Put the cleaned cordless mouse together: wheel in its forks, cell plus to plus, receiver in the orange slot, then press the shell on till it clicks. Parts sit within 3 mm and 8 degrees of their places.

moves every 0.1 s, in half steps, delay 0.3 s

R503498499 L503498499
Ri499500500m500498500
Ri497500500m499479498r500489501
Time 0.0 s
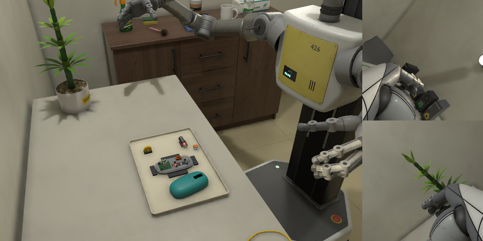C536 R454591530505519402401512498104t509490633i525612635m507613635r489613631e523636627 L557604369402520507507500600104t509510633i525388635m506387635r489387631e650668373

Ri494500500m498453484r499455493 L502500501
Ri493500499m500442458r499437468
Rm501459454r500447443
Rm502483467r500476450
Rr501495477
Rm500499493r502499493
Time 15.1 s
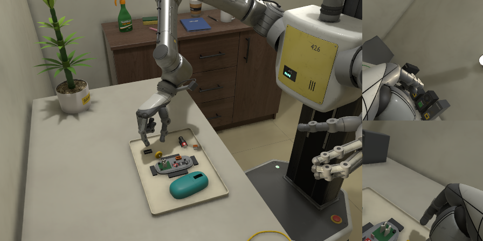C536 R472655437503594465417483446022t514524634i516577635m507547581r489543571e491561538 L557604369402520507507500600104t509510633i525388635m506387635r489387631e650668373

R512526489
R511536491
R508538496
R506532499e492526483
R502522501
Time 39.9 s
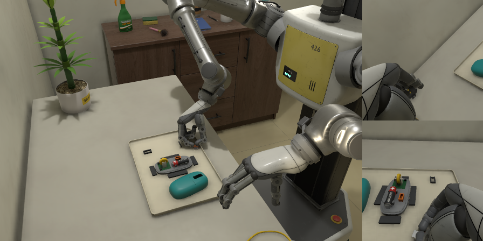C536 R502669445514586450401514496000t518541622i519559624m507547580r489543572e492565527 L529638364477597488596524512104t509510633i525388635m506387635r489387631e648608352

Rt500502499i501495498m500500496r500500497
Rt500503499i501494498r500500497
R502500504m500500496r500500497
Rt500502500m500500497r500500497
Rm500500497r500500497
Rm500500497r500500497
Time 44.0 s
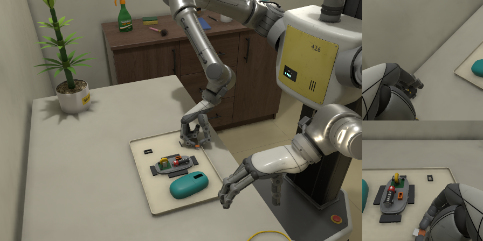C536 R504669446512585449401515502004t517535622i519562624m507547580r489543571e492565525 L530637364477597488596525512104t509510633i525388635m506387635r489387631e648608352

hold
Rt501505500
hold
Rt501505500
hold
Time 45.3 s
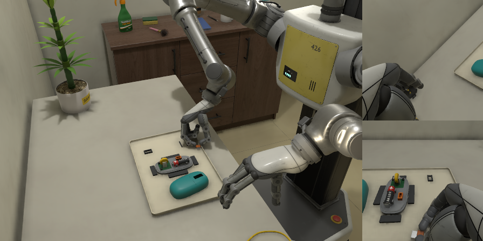C536 R504669446512585449401515502003t517535622i519560625m507547580r489543571e492565525 L530637364477597488596525512104t509510633i525388635m506387635r489387631e648608352

Rm500500497r500500497
Rm500500497r500500497
Ri501495498m500500497r500501497
Rm500500497
hold
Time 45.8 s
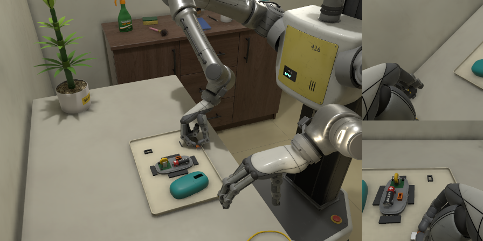C536 R504669445512585449401514502000t518539621i520558624m507548574r489543566e492566525 L530638364477597488596525512104t509510633i525388635m506387635r489387631e648608352

Rm500501498r500501499
R502498504502502501500
R502484504503504499500t499500500i500500498m500500502r500500501e510484492
R503470502505510496500t499495501i499507500m499499506r500499505
R506468502513524494500t499491501i498514501m500499505r500499506
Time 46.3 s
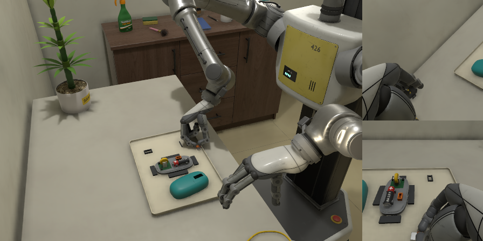C536 R504669446511586449401514502000t518539621i520558624m507548570r489545563e492566525 L530638364477597488596525512104t509510633i525388635m506387635r489387631e648608352

R507476500521538490500m500499507r500499506
R509482497523546487500t499495500m500500506r500499504
R507482497524550489500
R506484499524552492500t500499500
R507484497523552494500r500500501
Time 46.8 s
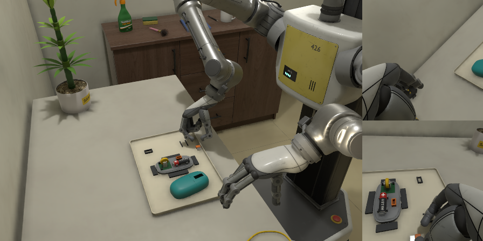C536 R505663446506591458405518526010t517532622i518570624m507547577r489544569e496560520 L530637364477597488596525512104t509510633i525388635m506387635r489387631e648608352

R507486497521554494500
R506488499519554496500
R507490500519552501500e524518446
R508494498518550502500e524520449
R508498498515546503500
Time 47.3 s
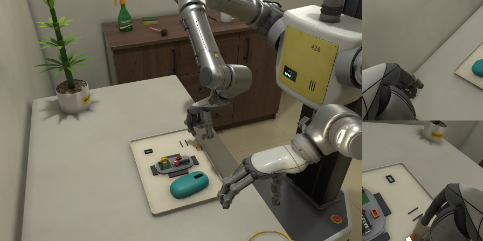C536 R506659446496597477431514571012t516531622i518571624m507547580r489543571e502561507 L530638364477597488596525512104t509510633i525388635m506387635r489387631e648608352

R506504499509538504500
R503506502507528504500
R502506504505518503500
R502504501502510501500
hold
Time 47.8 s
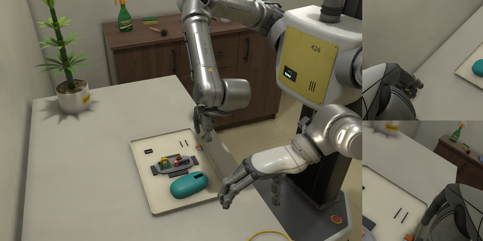C536 R507659445488599494467501594012t516531622i518571624m507547580r489543572e507566495 L530638364477597488596525512104t509510633i525388635m506387635r489387631e648608352

hold
hold
R493510500499498504500
R485524497497498508500
R488534497497498508500
R494534498497500505500
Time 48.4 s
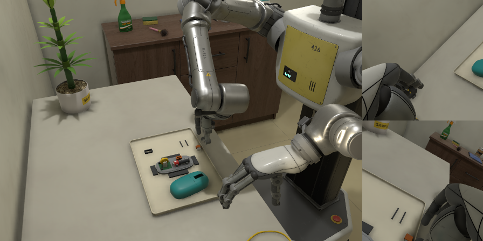C536 R508660445487599497473500596012t516531622i518571624m507547580r489543572e508568493 L530638364477597488596525512104t509510633i525388635m506387635r489387631e648608352

R497528501498500503500
R499520502
R501510503
hold
hold
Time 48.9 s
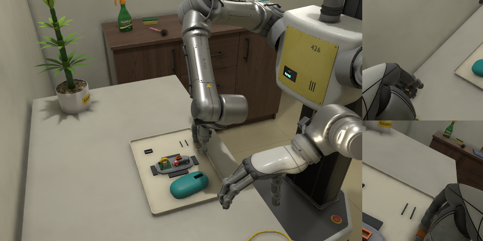C536 R505668444482598495472500596012t516531622i518571624m507547580r489543572e508573490 L530638364477597488596524512104t509510633i525388635m506387635r489387631e648608352

Rt500502500i500498500
Rt501505500i501494500
hold
Rt501505500i501494500
Rt500501500i500499499
Rt500504499i500496498m500500498r500500498
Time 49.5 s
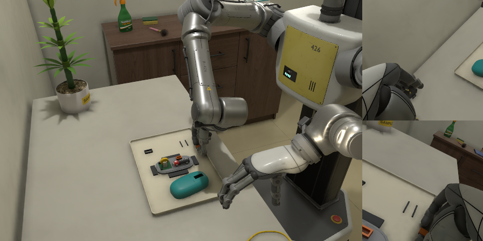C536 R505670444482598495472500596009t517533622i518569624m507547580r489543572e508574490 L530638364477597488596525512104t509510633i525388635m506387635r489387631e648608352

Rt500505498i500495497m500500496r500500497
Rt501506498r500500497
Rm500500497r500500497
Rm500500497r500500497
Rm500500497r500500497
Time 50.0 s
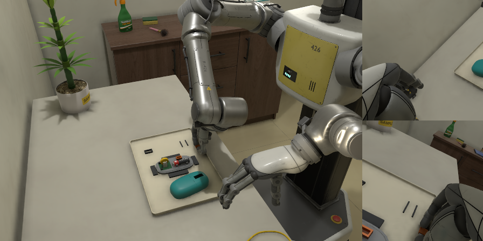C536 R505670444482598495472500596006t517534623i519565624m507547579r489543570e508574490 L530638364477597488596525512104t509510633i525388635m506387635r489387631e648608352

R501496503i501496499m500500497r500501497
R495482504500502500500m500500497r500501497
R485470504500506500500
R461466505500514500500m500501497r500501498
R436472505500522500500
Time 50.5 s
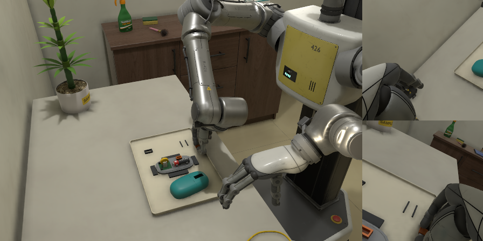C536 R505670444482598495472500596006t517534623i519565623m507547574r489543566e508574490 L530638364477597488596525512104t509510633i525388635m506387635r489387631e648608352

R421488507500526500500
R420502509500526500500
R434518509499522502500
R455526506499516502500
R476526503499510502500
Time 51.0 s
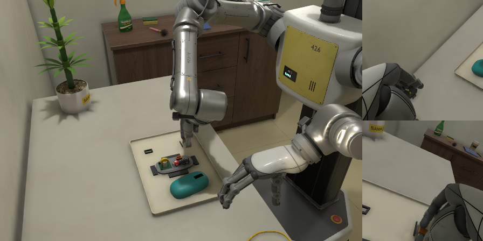C536 R492663445481598498487500599006t517535623i519565624m507548569r489545562e504574494 L530638364477597488596525512104t509510633i525388635m506387635r489387631e648608352

R489520502499506502500
R496510502
hold
hold
hold
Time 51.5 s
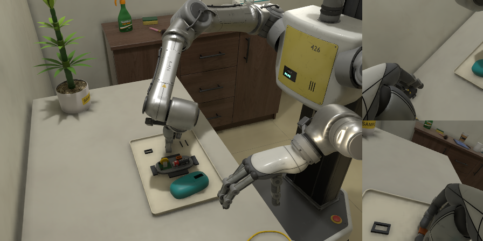C536 R480669446481598500501500600006t517535623i519565624m507548569r489545562e502583494 L530638364477597488596525512104t509510633i525388635m506387635r489387631e648608352

Rt500505498i500497499r500501500 L496498507504488501500t500498500i500502500m500502500r500502500
Rt500502500i500499500r500501500 L489498512508474503500t501495501i500505501m500505500r500505500
Rt500499500i500501500r500499500 L483498518511464502500t501492500i500508500m500508500r500508500
R502496504r500499500 L478498522512456503500t501491500i500509500m500510500r500510500
R501482506498494499500t500499500i500501500 L476498522514448504500t502490500i500510500m500511500r500511500
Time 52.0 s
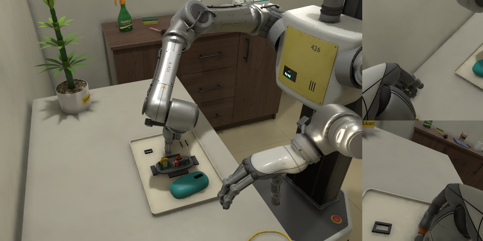C536 R480670446481598500501500600006t517535623i519565624m507548569r489545562e502583494 L529638364477597488596524516104t509509633i525388635m506388635r489387631e647608352

R500468507498484499500t500498500i500502500m500500501r500500501 L476498525515444503500t501495500i500505500m500511500r500510500
R498468511494468498500t499497500i499505500m500499505r500499505e498456521 L476498525513444502500t501495500i500505500m500505500r500505500
R498476513492452497500t500500499i499501500m500500506r500499506 L476498525513444502500t501496500i500504500m500503500r500503500
R498480513491444499500m500500506r500499506 L474498524513442502500t501484500i500508500m500504500
R498482513489440502500m500499506r500500504 L473500525514442500500t500499500i500501500m500501500e401496515
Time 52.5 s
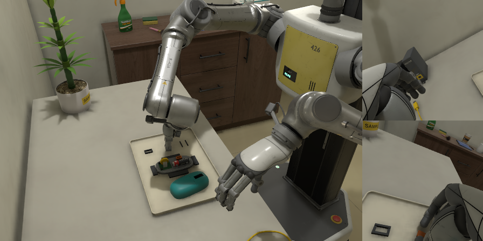C536 R480666446481598499496501600008t517533623i519567624m507548570r489545562e501579496 L523638369478597491579522558078t511496634i525402636m506403635r489402631e632612351

R498484513488440504500t500501500m500500502r500500503 L473500525514444500500t500501500i500499500e408466518
R500484514487440506500m500500502 L476498525512446501500i500498500e415452523
R501484513487440508500m500500502 L478498522510450499500e424454524
R499486512486442510500e496482531 L481498518510454499500t500501500e436458524
R498488513485442512500e489476560 L486498514510462499500e449466522
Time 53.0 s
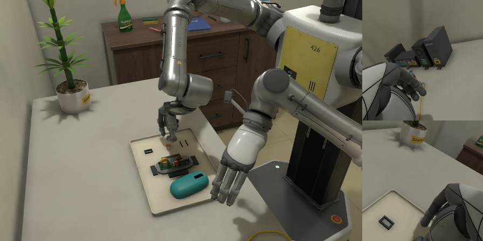C536 R479661448486597481447509584008t517533622i518568624m507547578r489544570e499565508 L516638375480598495537513592067t512490634i525406636m506407635r489405631e607611354

R497486515484442513500 L489498512507474500500e466480515
R497490515483444518500 L494498508503486499500e479490510
R497494515483448518500 Le489498505
R498498513485454519500
R499504512486460517500
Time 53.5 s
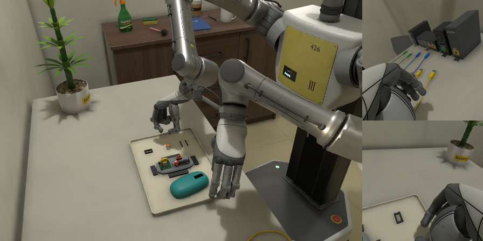C536 R479658450492593464412510546008t517533622i518568624m507547580r489544571e497556525 L512639379482598496501504600070t512492634i525406636m506406635r489405631e592601360

R499506509489472512500
R500508507492482509500
R501504503496490507500
hold
hold
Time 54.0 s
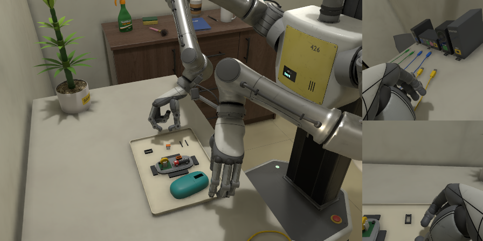C536 R479658452497586449400498503008t517533622i518568624m507547580r489544571e494557539 L511639379482598496497503600070t512492634i525406636m506406635r489405631e591601360

hold
L501498503
R503504495
R509516482498500499500
R512528475498498499500
R509536475
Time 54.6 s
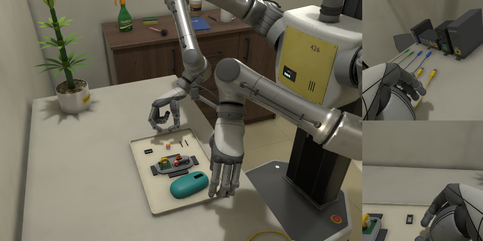C536 R479659453497585447400495496008t517533622i518568624m507547580r489544571e493558540 L511639379482598496498503600070t512492634i525406636m506406635r489405631e591601360

R506536484e492530466
R505528496
R503516502
R502506504
hold
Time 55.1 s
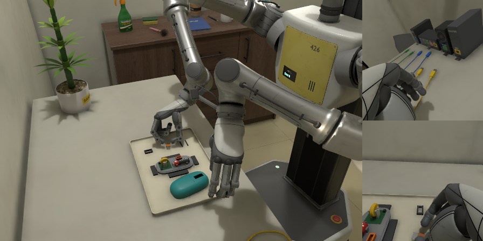C536 R481668447498585447400495495008t517533622i518568624m507547580r489544571e491565533 L511639379482598496498503600070t512492634i525406636m506406635r489405631e591601360

hold
Rt500503500i500496500
Rt501505500i501495500
Ri501495500
Rt501505500i501494500
Rt501505500i501495500
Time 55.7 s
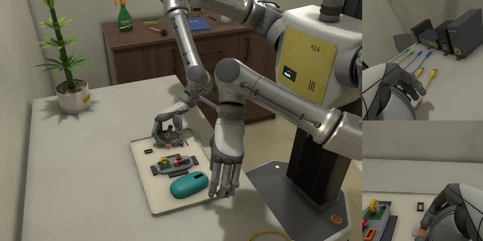C536 R481669447498585447400495496007t517534622i518567624m507547580r489544571e490566532 L511639379482598496498503600070t512492634i525406636m506406635r489405631e591601360

Rt500501500i500499499
Rt500504498i500496497m500500499r500500499
R500500500t500505497i500494496m500500496r500500497
Ri501494497
Rm500500496r500500497
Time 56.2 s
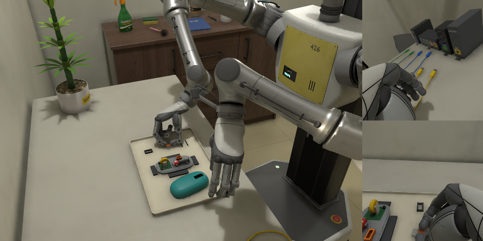C536 R481669447498584447400495496000t518538623i519563625m507547580r489544571e490566532 L511639379482598496498503600070t512492634i525406636m506406635r489405631e591601360

Rt501505499i501496498m500500497r500500497
Rt500504499m500500497r500500497
Rr500501498
R502492501499502497500i500496499 L498498503502494501500e489496505
R503482499499506494500 L492500509504482501500e477476513
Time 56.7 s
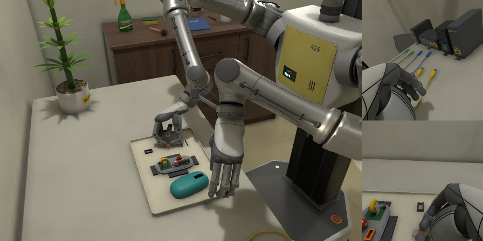C536 R481669447498585447400495496001t518538622i519562624m507547575r489544567e490566532 L511639379482598496498503600070t512492634i525406636m506406635r489405631e591601360

R504478498497516486500 L487500516507468500500e460460524
R504482493497530476500 L482498519510456499500e449450533
R504486491495540468500 L477498520511450498500e444446540
R507492490494544462500 L477498520513446499500e441456545
R506492492493544459500t500504499i501495498 L476498522513444499500e442464548
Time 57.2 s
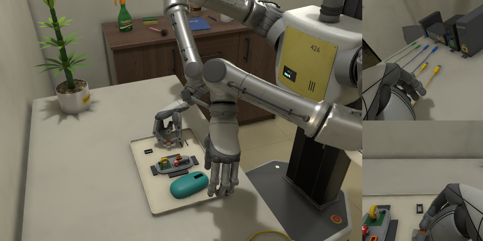C536 R481667446500584446400500502000t518538622i519562625m507547573r489545565e491565532 L509639381482598497484500599070t512492634i525406636m506406635r489405631e587596363

R507490490495544458500t500505498i501495497 L474498524513444499500e443472549
R506490492496544459500t500506498i501494497m500501499r500500499 L474498524511444498500e445480550
R506492492497542457500t500506498m500501498r500501498 L476500522511444498500e448486549
R506494492497542457500t500506498m500501498 L477500520511444498500e453488548
R507494490498542456500t500506498m500500498r500501498 L477500520511442498500e454498547
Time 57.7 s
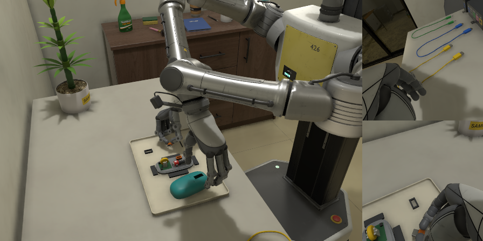C536 R483664443506580440418538543000t518538622i519562624m507547573r489545565e490566531 L502639387485599500434489574070t512492634i525406636m506406635r489405631e572584374

R508494491498540456500t500506498 L476500522512444496500e455502549
R507494490498540456500 L476500522512444496500e458506549
R506494492500540454500 L477498523511444498500e463508545
R507494490501540455500 L478500522511444498500e460510545
R507496490502540453500 L478500522511444495500e463516548
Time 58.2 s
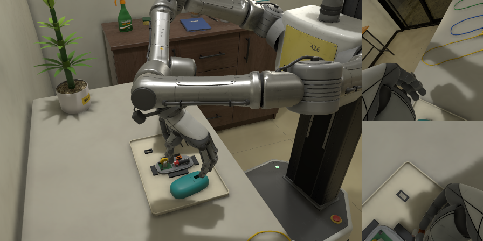C536 R484662440512575435462564567001t518538622i519562624m507548570r489546562e487573533 L495640393488599503405487527070t512492634i525406636m506406635r489405631e560581387

R507496490502538453500 L478500522511444495500e464522546
R507496490502538453500 L477500523511444495500e466528544
R507494490502538453500 L477500523511444495500e472532539
R507496490503536452500 L477500523511444495500e476536532
R509498489503536452500 L478500522511444495500e483548518
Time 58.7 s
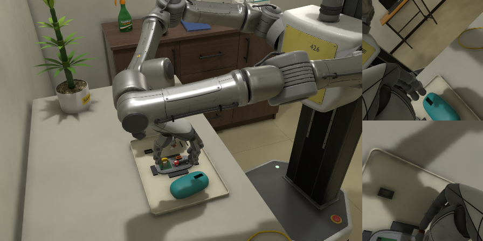C536 R486661437519570431519566573001t518538622i519562624m507548570r489546562e484584533 L488640398490599506404492473070t512492634i525406636m506406635r489405631e551583398

R509502489505536450500 L480502523511444495500
R508502488506534451500 L483504522509444494500
R507502490506530456500 L486504522509448494500e493568496
R507502493504526462500 L489504519509456494500e492574504
R506502494505522467500 L494506513509458494500e504532486
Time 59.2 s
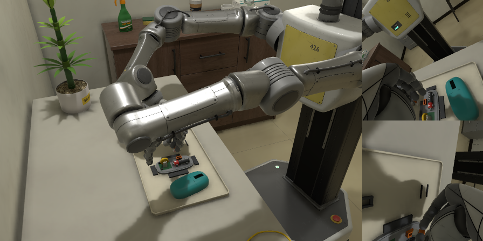C536 R488660434524564427565545561001t518538622i519562624m507548570r489546562e482597534 L481640404491599509428500431070t512492634i525406636m506406635r489405631e546591404

R506502494504520469500 L492502516506458494500
R507500493504520469500t500505499i501495498 L489494519506452494500
R506504494504518472500t500504499i501496498m500500501r500499501 L486498524507446493500
R504506498503512481500t500504499m500500502r500499502 L482500524508444491500
R503506499501508488500t500504498 L481500521508446491500
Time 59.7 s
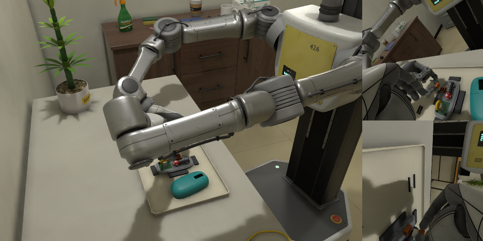C536 R489661431529558424590511542001t518538622i519562624m507548570r489546562e482609534 L474641408494599512469509405070t512492634i525406636m506406635r489405631e548598400

R502502501500504493500t500504498m500500502r500500502 L483498518507452493500
L487498516505460496500
L491498513504470498500
L498500511504480498500
L501500506
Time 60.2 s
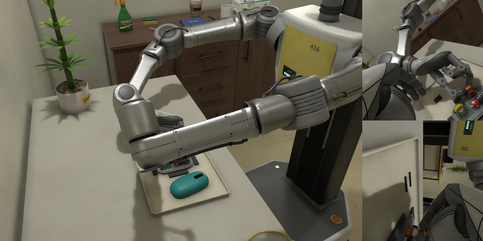C536 R489662430530556423594497534001t518538622i519562624m507548572r489545564e482615535 L469641414496599515518516403070t512492634i525406636m506406635r489405631e556592388

hold
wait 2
R504498501
L504498501
R503498499 L507498500
hold
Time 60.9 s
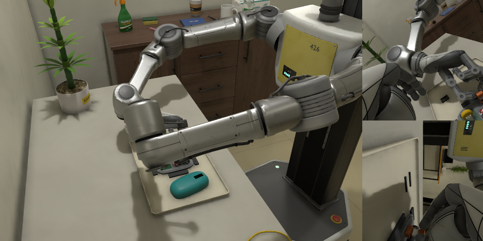C536 R489662430530556423594497534001t518538622i519562624m507548573r489545565e482615535 L467642415495599517530517406070t512492634i525406636m506406635r489405631e559590385

hold
hold
R502502501499496502500
R502506501499492502500
R502508501499494502500
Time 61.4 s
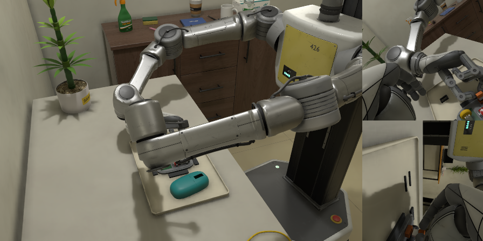C536 R489662430530556423594497534001t518538622i519562624m507548573r489545565e482615535 L468642415495599517530517406070t512492634i525406636m506406635r489405631e560590385

R501508503 L502498501
R502506504
R502504501
R502502501
hold
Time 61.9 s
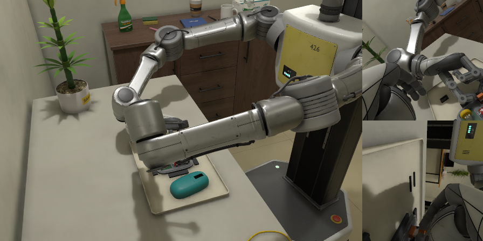C536 R489663430533556424592498538001t518538622i519562624m507548573r489545565e483616533 L468642415495599517530517406070t512492634i525406636m506406635r489405631e560590385

hold
hold
Rt500502499i500498499 L521506494499496494500
R503496499t500501500i500499500 L539514488501492488500
R504474501t500499500i500501500 L559522480499490483500
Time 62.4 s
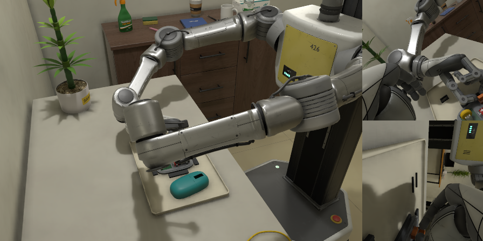C536 R489664430532556424593498538001t518538622i519562624m507548573r489545565e483617533 L468642415495599517530517406070t512492634i525406636m506406635r489405631e560590385

R503452507 L573528474498488477500e536486468
R500444539508506498500t500498500i500502500 L578530473498486474500
R500450572518512498500t499497500i499504500m500500503r500499503 L580530474498486474500
R498456593530522498500t500498500m500499505r500499504e492436588 L572524478496488478500
R497464602538530497500m499499505r500499505e499428595 L561518481496490481500
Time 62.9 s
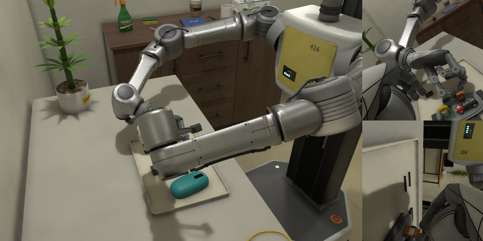C536 R489660431532556424593498538002t518537622i519563624m507548573r489545565e482614534 L479647411506599516538512408070t512492634i525406636m506406635r489405631e567586378

R498466604540536498500i500500499m499500502 L543516486497492486500
R499468603539538499500m500500502 L528512490499494490500
R500470601538538501500m500500502r500500501 L515508496
R498470597534538503500
R498474585528536504500 L502498501
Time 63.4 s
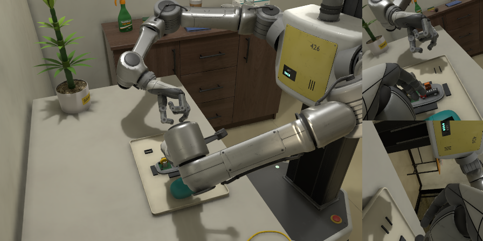C536 R488650452519573434598490517005t517535622i518567624m507547578r489544570e481596559 L496653405522596515549502413070t512492634i525406636m506406635r489405631e578582370

R501478570523530506500
R502484552518522505500
R502488537512516503500
R499494519506508502500
R501496506
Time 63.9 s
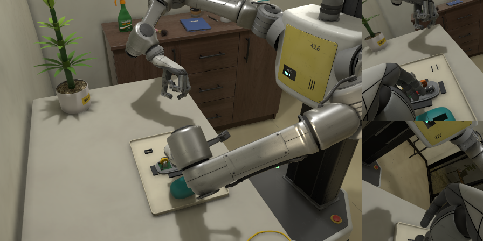C536 R487643479495591458597495477005t517535622i518567624m507546580r489544571e489580582 L499654404525596515551500414070t512492634i525406636m506406635r489405631e578582370

hold
hold
hold
hold
L503514499
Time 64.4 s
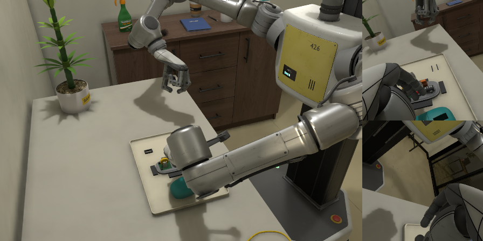C536 R486642485490593464595498469005t517535622i518567624m507546580r489544571e492577587 L499654404525596515551500414070t512492634i525406636m506406635r489405631e578582370

L503530499498500499500
L503538499
L503536499
L503530499
L503520499
L503510502
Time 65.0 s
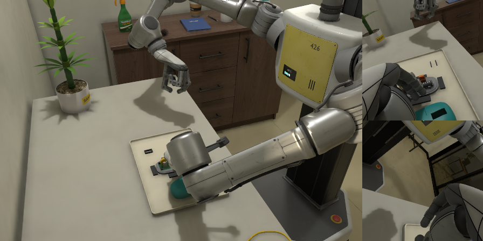C536 R486642485491593464595498469005t517535622i518567624m507546580r489544571e492577586 L499660404526596514551499414070t512492634i525406636m506406635r489405631e577585370

hold
hold
Lt500498500i500501500m500502500r500502500
Lt501495500i500505500m500505500r500505500
Lt501492500i500508500m500508500r500508500
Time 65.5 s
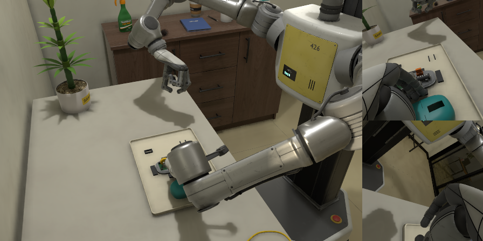C536 R486642485491593464595498469005t517535622i518567624m507546580r489544571e492577586 L499665404526596514551499414070t512492634i525406636m506406635r489405631e577588370

Lt502490500i500510500m500510500r500510500
Lt501496500i500505500m500505500r500505500
Lt500502500i500505500m500499500r500505500
L503498499t500496500i500502500m500501500r500501500
Lt501486498i500506499m500504499r500501500
Lt502477497i499509499m500507499r500502500
